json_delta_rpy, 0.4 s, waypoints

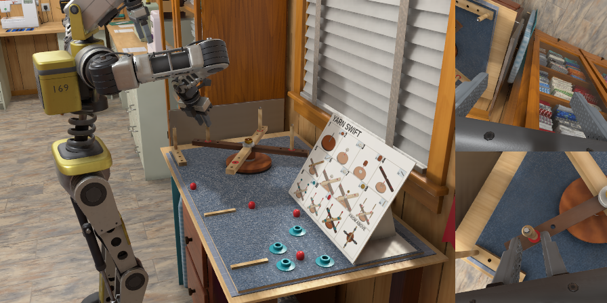R 423 1 169, 45 26 -85, 51 -86 0, 26. L 324 340 438, 26 0 -97, 0 100 0, 110. Base. Camera -227 -1614 778, 38 84 -39, 90 -43 -2

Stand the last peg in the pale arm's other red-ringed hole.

{"right": {"position": {"x": -34.5, "y": 11.6, "z": 16.3}, "rotation": {"roll": 0.2, "pitch": 0.3, "yaw": 0.6}}, "left": {"position": {"x": 0.7, "y": -0.1, "z": -0.6}, "rotation": {"roll": 0.3, "pitch": 0.2, "yaw": 0.1}}, "base": {"forward": 0.4, "left": 0.0, "turn_left": 0.0}}
